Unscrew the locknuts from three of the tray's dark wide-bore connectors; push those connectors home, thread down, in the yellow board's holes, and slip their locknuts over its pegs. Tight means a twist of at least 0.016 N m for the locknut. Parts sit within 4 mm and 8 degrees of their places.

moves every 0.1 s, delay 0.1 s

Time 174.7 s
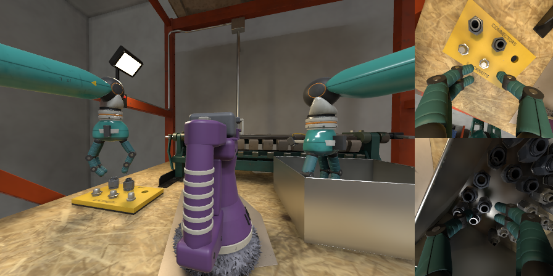C501 R567533334500600500590500543038t500472646i512527647m488527647e607469271 L430526355500600506595498532040t500532646i512474646m488475647e405472281

R499504500 Lt500497500i500498500m500498500
R499506500 Lt500498500i500501500m500500499
R500506500 Lt500499500i500498500m500498500
R500505500
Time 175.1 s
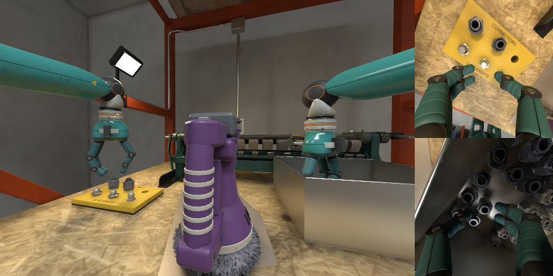C501 R566535334500600500590500543038t500472646i512527647m488527647e607470271 L430526355500600506595498532034t500527645i512476646m488476646e405472281

R500505500
R500505500
R500505500
R500505500e500498500
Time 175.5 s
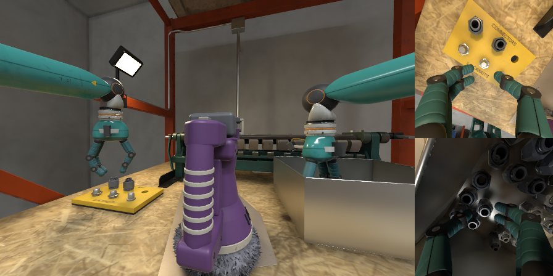C501 R567537334501600500590500543038t500472646i512527647m488527647e607471271 L430526355500600506595498532035t500527645i512474646m488475646e405472281

R500505500
R500505500
R500505500 L500499500
R500505500
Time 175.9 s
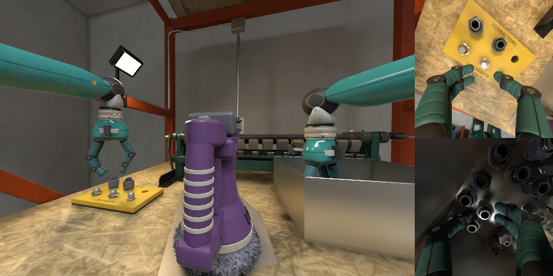C501 R567539334501600500590500543038t500472646i512527647m488527647e607471271 L430526355500600506595498532035t500527645i512474646m488475646e405472281

R500504500
R500503500
hold
hold
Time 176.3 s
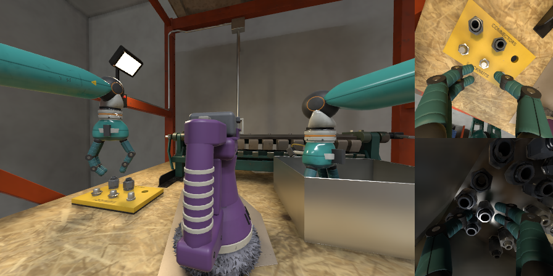C501 R566541334500600500590500543038t500472646i512527647m488527647e607471272 L430525355500600506595498532035t500527645i512474646m488475646e405472281

Rt500505500i500495500m500496500
Ri500494500m500495500
Rt500506500i500494500m500495500
Rt500506500i500494500m500495500
Rt500506500i500494500m500495500
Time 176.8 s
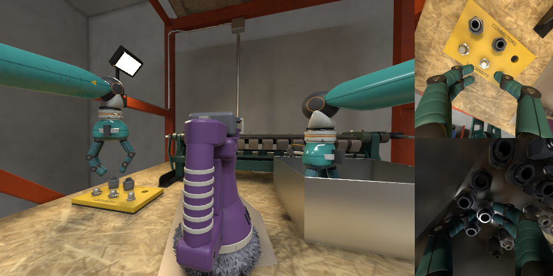C501 R567541334500600500590500543029t500476646i512522647m488523647e607472272 L430525355500600506595498532035t500527645i512474646m488475646e405472281

Rt500501500i500498500m500495500
Rt500506498i500495498m500496499
Rt500516494i500487495m500489496
Rt500526488i500480492m500482493
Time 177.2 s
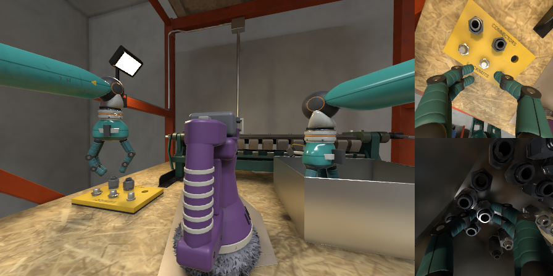C501 R567541334501600500590500543025t500478646i512520647m488520647e607472272 L430525355500600506595498532035t500527645i512474646m488475646e405472281

Rt500527487i500479492m500480492
Rt500527487m500479491
Rt500526488i500479492
hold
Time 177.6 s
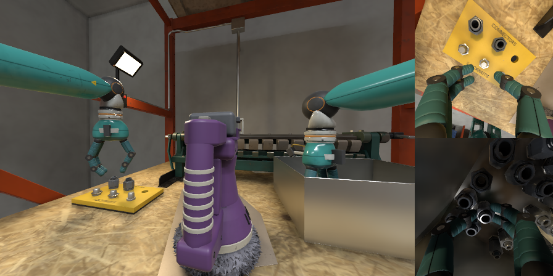C501 R567541334500600500590500543021t500481645i512519647m488519647e607472272 L430525355500600506595498532035t500527645i512474646m488475646e405472281

hold
R500495500 L501498499499499498500
R500490500 L503496498498497496500
R500481500 L505493495497494494500
R500473500 L508491492495492491500
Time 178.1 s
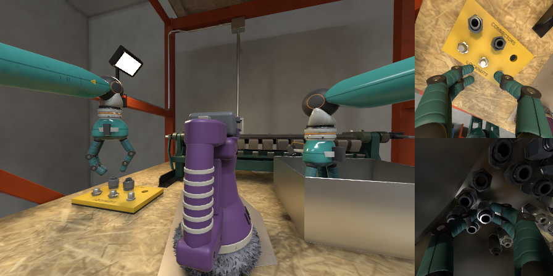C501 R567539334501600500590500543021t500481645i512518646m488519647e607471271 L430524355503600505594495534035t500527645i512474646m488475646e405472281

R500462500 L511487490493488487500
R499455500500499500500 L515483487490485484500
R497448498501496501500 L517480485486483482500
R494446495502491503500e500476493 L519479484484482481500
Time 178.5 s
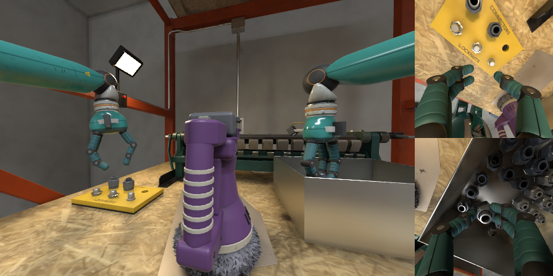C501 R566523334500600500590500544021t500481645i512518646m488519647e607464270 L435518350521598496584483551035t500527645i512474646m488475646e404472281

R489447490503481506500e504477489 L521478483482482481500
R483448484506472508500 L520477482480482482500
R478452479509464510500 L520479483479484483500
R474453476513458511500 L519478484479485484500
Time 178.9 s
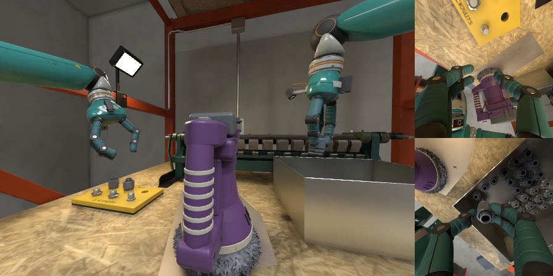C501 R561499330491599505574503567021t500481645i512518646m488519647e609455266 L445508342551584481561481577035t500527645i512474646m488475646e404473281

R472457475516456511500 L520479483478486484500
R471461477519455510500 L519480483477487485500
R469468480523455508500e511499487 L519481484476489486500
R468472482526455508500 L519481485475491486500
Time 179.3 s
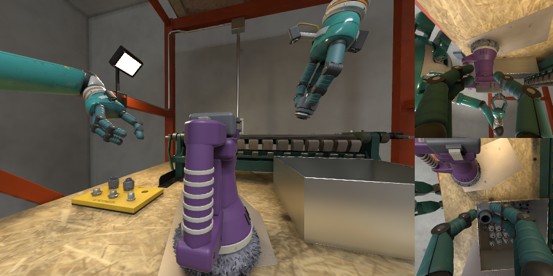C501 R549480319469594515518490598021t500481645i512518646m488519647e615453259 L454498334573561469540498592035t500527645i512474646m488475646e401477280

R468477483528457506500 L519481485475492486500
R467480484532458505500 L520482484474493487500
R466482486535459504500 L519481484474495488500
R467486487537462503500e506512498 L519481484475497488500
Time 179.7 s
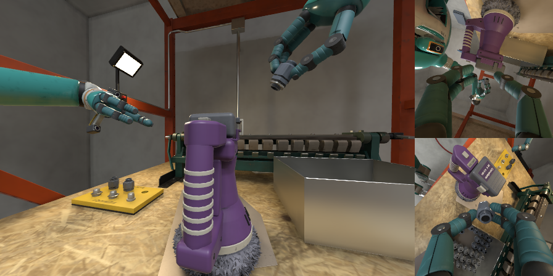C501 R533469311446580526459448575021t500481645i512518646m488519647e619455255 L463489327587530461531527591035t500527645i512474646m488475646e398484277

R466492489540465501500e505513499 L519482485475498488500
R466496492542468500500e503517503 L519482485475499488500
R465499493544470500500e501520506 L519482485476500488500
R466503495544473499500e499522508 L518485486477501489500
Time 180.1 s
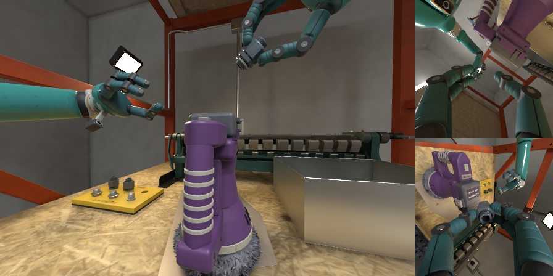C501 R518464307428560535437423503021t500481645i512518646m488519647e620461256 L471479320591499458536554576035t500527645i512474646m488475646e394491274

R468502495542478498500 L518484486481502491500
R473501495537484499500 L517486487486503493500
R480503496528489499500 L516492490490502495500
R486501498520492499500 L513493493494501497500
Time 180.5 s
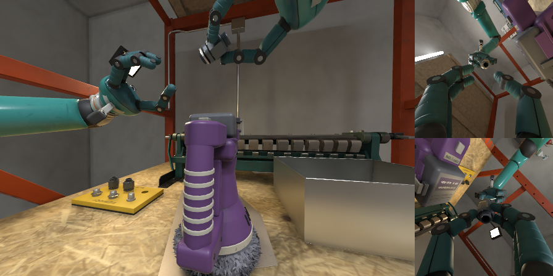C501 R504465305416538539445444438021t500481645i512518646m488519647e619470260 L478472314588474459546568556035t500527645i512474646m488475646e393498272

R492500499512496499500 L509495496
R495501499506498500500 L506499498
R498500499503499500500 L503500498
hold
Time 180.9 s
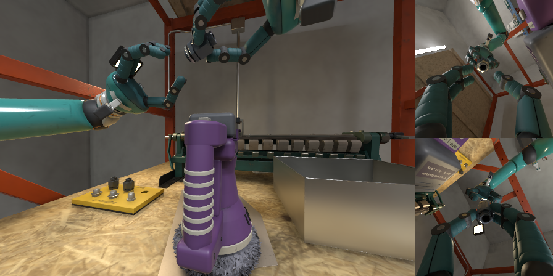C501 R499465304414531540450459424021t500481645i512518646m488519647e618473261 L483470312587470460549570552035t500527645i512474646m488475646e394499272

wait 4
Rt500525488i500480492m500478490
hold
hold
R500500501495502503500 L500499500505498497500
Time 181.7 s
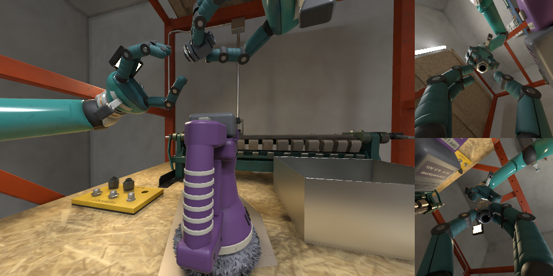C501 R499465304413530540450460423021t500481645i512518646m488519646e618473261 L483470311587470460548570552035t500527645i512474646m488475646e394499272

R500500501488504506500 L501499500512496494500
R500500500479507510500 L502500499521493491500
R500500500471510513500 L502499499529490487500e503508500
R500500499463513517500 L502498499537488483500
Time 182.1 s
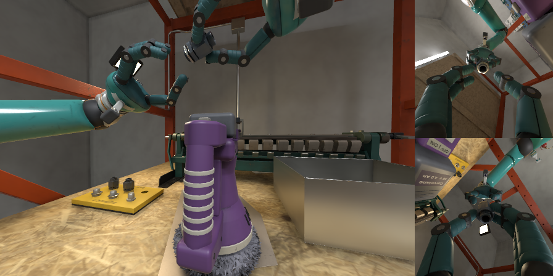C501 R499465304413530540450443435021t500481645i512518646m488519646e618474262 L483469311587470460550555567035t500527645i512474646m488475646e395501272

R500500500459515519500e500501501 L502498498542486481500
R500500500457515520500 L502498498543485480500
R499500500457515520500 L502498498543486480500
R499500500460514519500 L502498499540487482500
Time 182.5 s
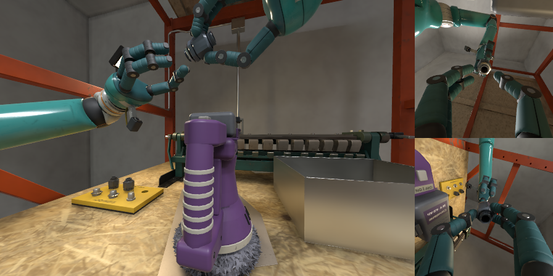C501 R499464304414530540463407491021t500481645i512518646m488519646e617474262 L484468311587470460539492592035t500527645i512474646m488475646e397508272

R500500500467511516500 L502498499533489485500
R501500500476508511500e501500499 L502499499524492489500
R500500500484505507500 L501499499515495493500
R500500500493503504500 L500500500507498496500
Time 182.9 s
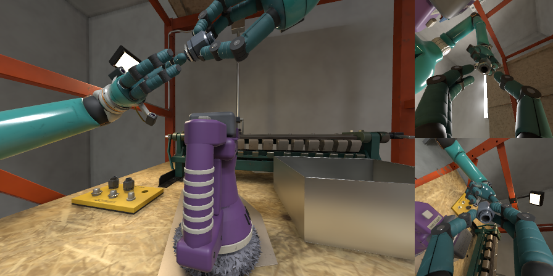C501 R499464304413530540487409540021t500481645i512518646m488519646e617476263 L485468310587470460518444581035t500527645i512474646m488475646e402513272

L500500500
R500500500500500500500 L500500500500500500500
hold
L500500500
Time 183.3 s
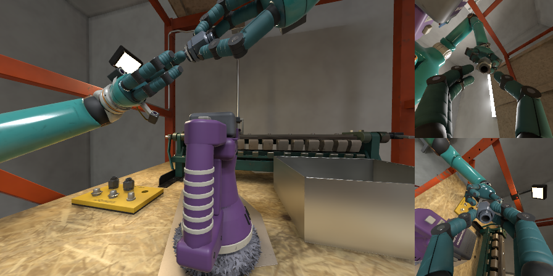C501 R499465304413530540493413549021t500481645i512518646m488519646e617476263 L485467310586470460512435575035t500527645i512474646m488475646e403514272

hold
hold
R500500500495502502500 L500500500505498498500
R500500500488504505500 L500500500512496495500
R500500500479507510500 L501500499521493490500
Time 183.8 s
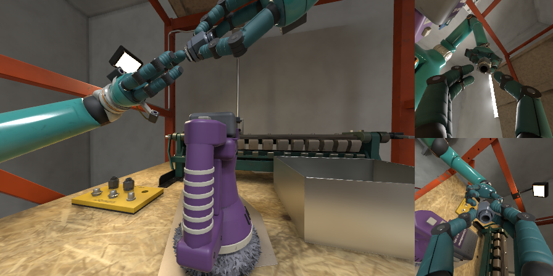C501 R499465304414530540496416554021t500481645i512518646m488519646e617476263 L485467310587470460509431572035t500527645i512474646m488475646e403514272

R500500500471510514500 L502500499529490486500
R500500500464513517500 L502500499537488483500
R500499500458515519500 L501500499542486481500
R500500500456515521500e499502500 L501500499544485480500
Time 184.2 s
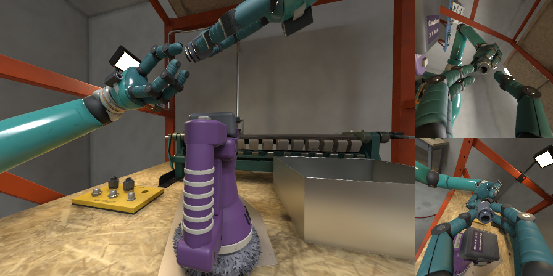C501 R499465304414530540523453585021t500481645i512518646m488519646e616478264 L485467310586470460481407530035t500527645i512474646m488475646e407519272

R500500500457515520500 L502500499543486480500
R500500499461514518500 L502499499539487482500
R500501500467511516500 L501501499533489485500
R500500500476508511500 L501500499524492489500
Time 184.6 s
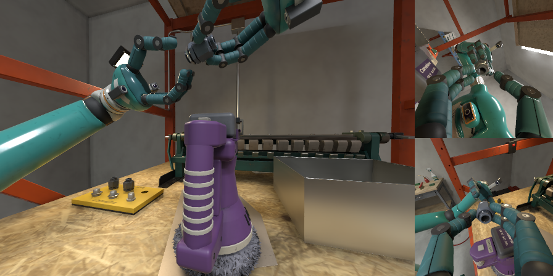C501 R499465304413530540546519587021t500481645i512518646m488519646e616479264 L486468309587470461456417467035t500527645i512474646m488475646e415524272

R500500500485506507500 L501500499515495493500
R500499500493503504500 L500500499508498497500
L500500500
hold
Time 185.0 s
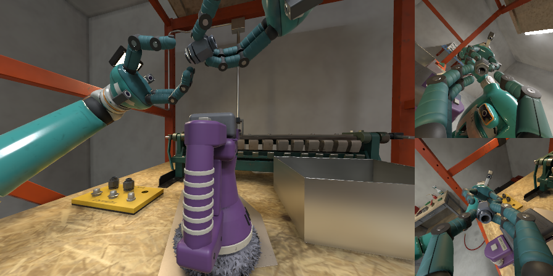C501 R499465304413530540550540577021t500481645i512518646m488519646e615480264 L486468309587470460452430447035t500527645i512474646m488475646e418526272

hold
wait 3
L502499500500499501500
L503498499500498502500
L505498498500498503500
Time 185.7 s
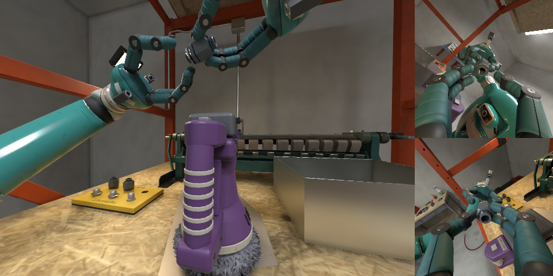C501 R499465304413530540549540577021t500481645i512518646m488519646e615480264 L486468309587471461452430447035t500527645i512474646m488475646e418525272

L506498498t500496500i500504500m500504500
L506498498500499501500
L505499499t500496500i500504500m500505500
Lt500496500i500504500m500505500
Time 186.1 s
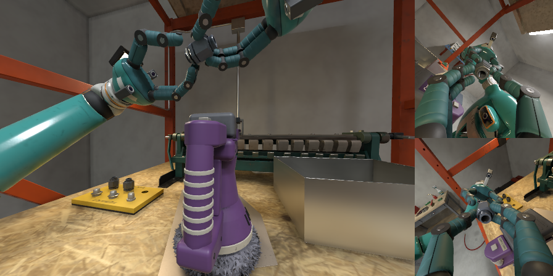C501 R499465304413530540549540577021t500481645i512518646m488519646e615480264 L489467308589473462456428446030t500524645i512477646m488477646e417525272

Lt500496500i500504500m500505500
Lt500496500i500504500
Lt500499500i500500501m500501500
Lt500498499i500502499m500502499
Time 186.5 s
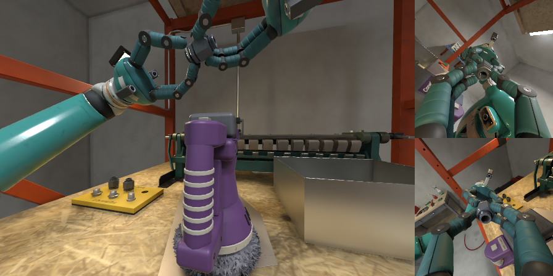C501 R499465304413530540549540577021t500481645i512518646m488519646e615480264 L489467308589473463456428446022t500520645i512480647m488481647e418525272

Lt500495498i500504498m500504498
R500501500502499499500 L500499500498501501500t500494498i500505498m500505498
R500501500510497495500 L500499500490503505500i500505499m500505499
R500501500521493490500 L501499500479506510500t500498500i500503500m500503500
R499501499535489484500 L501499500465511515500t500499500i500503500
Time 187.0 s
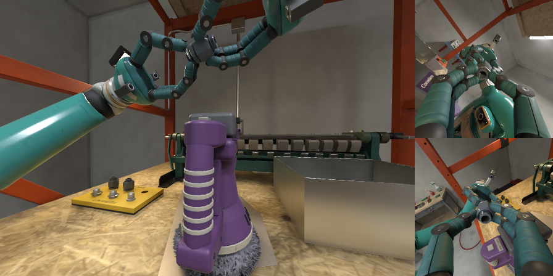C501 R499465304414530540548528583021t500481645i512518646m488519646e616480264 L489467308589474463458420456015t500515644i512483646m488485645e417524272

R499501500545486480500 L501499500454514519500t500498500m500502500
R499502500549484478500e504493496 L502500500450515522500i500502500
R499502500551484477500 L502500501449515523500m500503500
R499501500551484478500 L502500500450515522500
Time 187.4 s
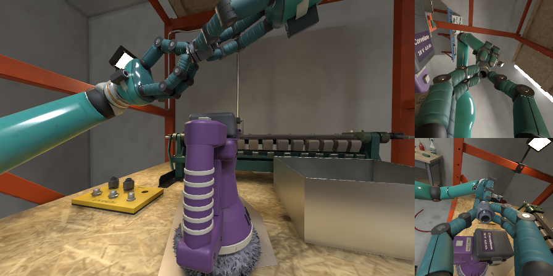C501 R499465304413528542527456586021t500481645i512518646m488519646e617478263 L489466309588474461483405525013t500515644i512484646m488485646e410519273

R499501501550484478500 L502500500449515522500t500498499i500503499
R500502501550484478500 L503500500449515522500t500497499
R499501501551483477500 L503500500449516522500
R499501502550484477500 L502501499450516522500t500498500i500501500
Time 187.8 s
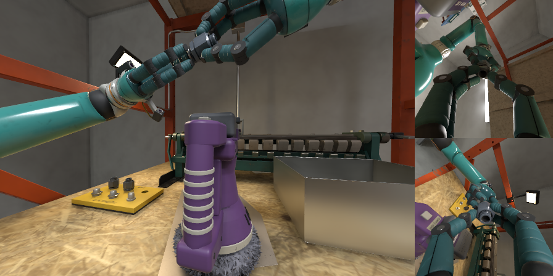C501 R500465304412525541487406531021t500481645i512518646m488519646e619476260 L490466309588473460523451584012t500515644i512485646m488486646e404512273

R499500502551484477500 L502501499449515523500e486479500
R499500502550484478500 L503501499450515522500t500499500
R499500502550484478500 L502500498449516522500m500501500
R499500502550484478500 L502501498449516522500t500500501i500500501m500501500
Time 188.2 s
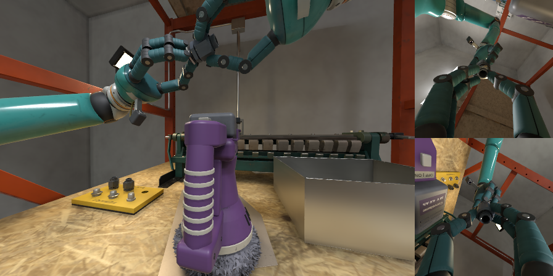C501 R500465304411525539460417462021t500481645i512518646m488519646e620474259 L490467309587472460547521586012t500515644i512485646m488486646e398504274

R498499502551484478500e499495501 L502500498449515522500t500501501i500499501m500499500
R498499502550484478500 L502500498450515522500
R498499501551484477500 L502500497449516522500
R498499501551484477500 L502499497449516522500t500501500
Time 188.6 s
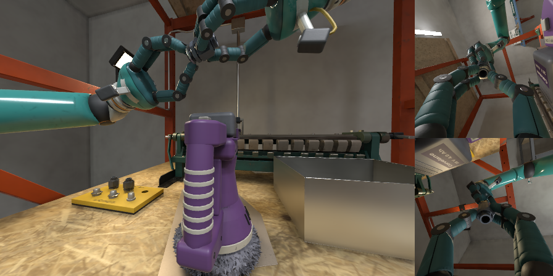C501 R500465305411526536461494408021t500481645i512518646m488519646e620473259 L490467309587470461540589521013t500515645i512484646m488486646e394496273

R498500501550484478500 L502499497450516522500
R498500501550484478500 L501499497450516522500
R498500500548485479500e498498502 L501498497451515521500e496476499
R498500500540488482500 L501498497459512517500t500501501
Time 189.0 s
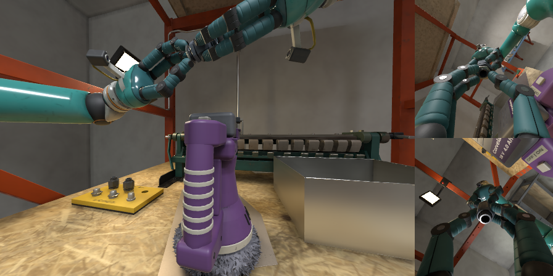C501 R500464305411529535493569428021t500481645i512518646m488519646e619473260 L490467308588471463504583445014t500516645i512484646m488486646e391487273

R498500500529491487500 L501498498471509512500
R498501501516495493500 L502499499484505507500
hold
hold
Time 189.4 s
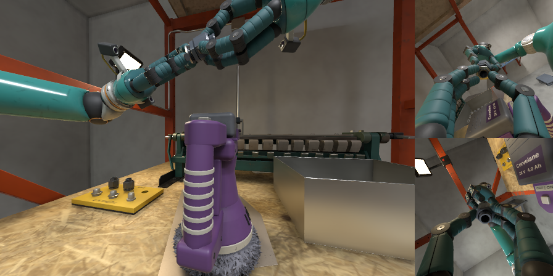C501 R500464305412530536513590457021t500481645i512518646m488519646e618472261 L490467308589471464486557419015t500516645i512484647m488485646e390481272

R499501500500500500500
hold
hold
L502499498
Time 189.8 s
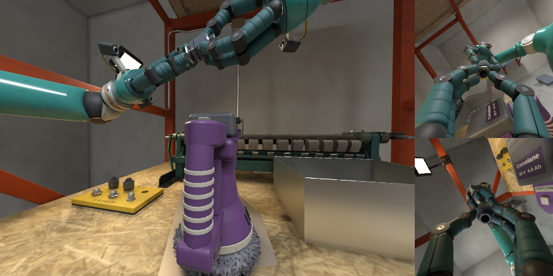C501 R500464305412530536513590458021t500481645i512518646m488519646e619472261 L490467308589471464485557419015t500516645i512484647m488485646e390481272

Lt500503500i500498500m500497500
Lt500507501i500494500m500493501
Lt500510501i500492500m500490501
Lt500509500i500493500m500491500
Rt500524489m500477490 Lt500506500m500493500
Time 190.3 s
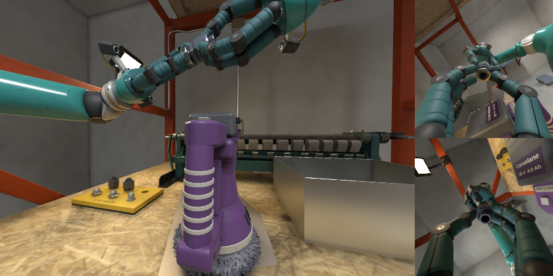C501 R499465305412530536513590458021t500481645i512518646m488519646e618473261 L490467308588471463485557419025t500522646i512479647m488480647e390481272

Lt500502500m500497500
Li500499500
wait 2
R500499500498500501500 L500500500502500499500
R500500500490503505500 L500500500511497495500
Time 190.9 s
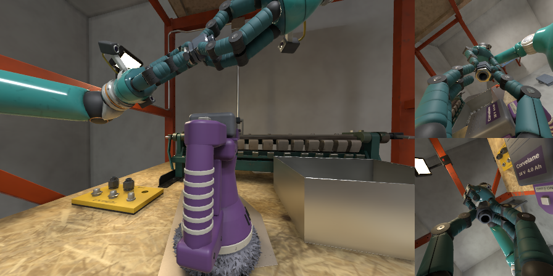C501 R499465305412530536513590457021t500480645i512518646m488519646e618473261 L490467308588471463486557419035t500527646i512475647m488474647e390481272

R500501501478507510500 L500501500522493491500
R500501501465511515500 L500501501535489485500
R501500500455514519500e502498497 L501500501545487480500
R501501500451516522500 L501501502549486479500
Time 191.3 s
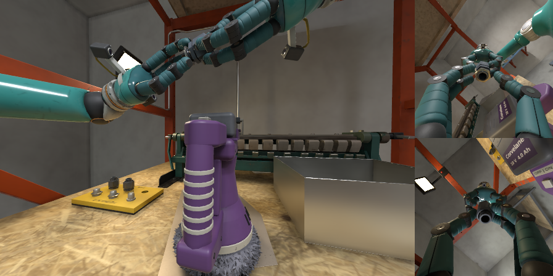C501 R499465305411529536495572430021t500480645i512518646m488519646e618473261 L490467308588471463503581442035t500527646i512475647m488474647e390485272

R501501500450516522500 L500500502550485478500
R500503500450515522500 L500501501549485478500
R500501499450516522500 L501500501550485478500
R500501499449516522500e502497498 L501499501551484478500
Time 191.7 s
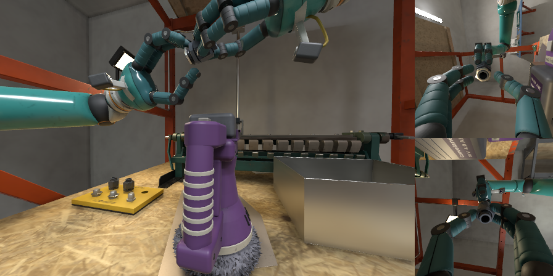C501 R500465305411526536462499407021t500480645i512518646m488519646e619474260 L490467308587470461538591516035t500527646i512475647m488474647e393494273

R500500499450516522500 L500499501550485478500
R500500499450516522500 L500499501550485478500
R499500499450516523500 L500498500550485478500
R499501499450515523500 L500499500549485478500e509515500
